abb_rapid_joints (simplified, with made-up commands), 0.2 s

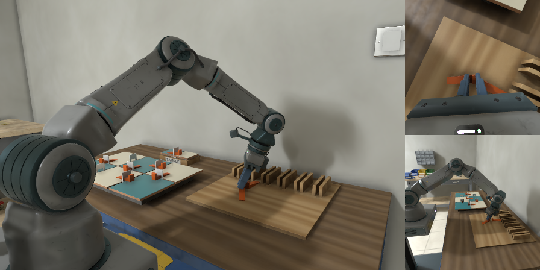R joints -9 57 -35 80 -134 -75 21, 616 -52 857, -17 33 -93, 88 48 1, 13. Torso joints 504. Base. Camera -132 -457 1202, 78 59 -21, 60 -80 -2
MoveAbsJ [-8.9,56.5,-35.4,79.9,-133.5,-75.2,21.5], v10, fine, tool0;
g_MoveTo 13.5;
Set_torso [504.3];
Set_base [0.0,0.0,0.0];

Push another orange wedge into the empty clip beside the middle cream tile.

MoveAbsJ [-8.9,56.6,-35.4,79.9,-133.5,-75.1,21.4], v10, fine, tool0;
g_MoveTo 0.1;
